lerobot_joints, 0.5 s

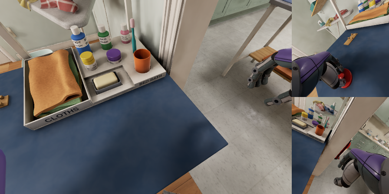R joints 113 87 -61 144 81 -71 39, 405 -228 122, 0 0 -100, 94 35 0, 34, tips 15 22 124, 21 71 126, 4 71 125, -12 72 122. L joints -16 32 95 98 85 -91 -41, 115 625 27, 0 0 -100, -98 -19 0, 21, tips 15 -28 124, 24 -65 126, 6 -63 125, -10 -40 66. Torso joints 266. Base. Head 8 56. Camera 198 10 355, 55 8 -83, 14 -99 0
{"right_j1.pos": 113.5, "right_j2.pos": 86.9, "right_j3.pos": -60.5, "right_j4.pos": 143.7, "right_j5.pos": 80.5, "right_j6.pos": -70.8, "right_j7.pos": 39.2, "right_grip.pos": 35, "right_thumb_x.pos": 14.9, "right_thumb_y.pos": 22.3, "right_thumb_z.pos": 124.4, "right_index_x.pos": 20.9, "right_index_y.pos": 70.9, "right_index_z.pos": 125.6, "right_middle_x.pos": 3.9, "right_middle_y.pos": 71.4, "right_middle_z.pos": 125.5, "right_ring_x.pos": -12.2, "right_ring_y.pos": 71.7, "right_ring_z.pos": 121.7, "left_j1.pos": -16.0, "left_j2.pos": 31.9, "left_j3.pos": 94.7, "left_j4.pos": 98.4, "left_j5.pos": 85.5, "left_j6.pos": -90.5, "left_j7.pos": -41.0, "left_grip.pos": 22, "left_thumb_x.pos": 15.3, "left_thumb_y.pos": -28.3, "left_thumb_z.pos": 124.1, "left_index_x.pos": 23.9, "left_index_y.pos": -65.0, "left_index_z.pos": 125.7, "left_middle_x.pos": 6.3, "left_middle_y.pos": -63.4, "left_middle_z.pos": 125.1, "left_ring_x.pos": -10.0, "left_ring_y.pos": -40.3, "left_ring_z.pos": 66.0, "t1.pos": 265.9, "forward.pos": 0.0, "left.pos": 0.0, "turn_left.pos": 0.0, "pan.pos": 7.9, "tilt.pos": 56.0}

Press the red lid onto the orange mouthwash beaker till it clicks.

{"right_j1.pos": 113.5, "right_j2.pos": 86.9, "right_j3.pos": -60.5, "right_j4.pos": 143.7, "right_j5.pos": 80.5, "right_j6.pos": -70.8, "right_j7.pos": 39.2, "right_grip.pos": 35, "right_thumb_x.pos": 14.8, "right_thumb_y.pos": 21.6, "right_thumb_z.pos": 124.5, "right_index_x.pos": 20.9, "right_index_y.pos": 70.8, "right_index_z.pos": 125.7, "right_middle_x.pos": 3.9, "right_middle_y.pos": 71.6, "right_middle_z.pos": 125.6, "right_ring_x.pos": -12.4, "right_ring_y.pos": 71.2, "right_ring_z.pos": 121.9, "left_j1.pos": -15.9, "left_j2.pos": 31.8, "left_j3.pos": 94.6, "left_j4.pos": 98.4, "left_j5.pos": 85.4, "left_j6.pos": -90.4, "left_j7.pos": -41.1, "left_grip.pos": 10, "left_thumb_x.pos": 15.4, "left_thumb_y.pos": -28.7, "left_thumb_z.pos": 124.2, "left_index_x.pos": 24.2, "left_index_y.pos": -54.4, "left_index_z.pos": 125.1, "left_middle_x.pos": 6.3, "left_middle_y.pos": -53.6, "left_middle_z.pos": 125.2, "left_ring_x.pos": -10.0, "left_ring_y.pos": -39.6, "left_ring_z.pos": 66.1, "t1.pos": 265.9, "forward.pos": 0.0, "left.pos": 0.0, "turn_left.pos": 0.0, "pan.pos": 7.9, "tilt.pos": 55.9}
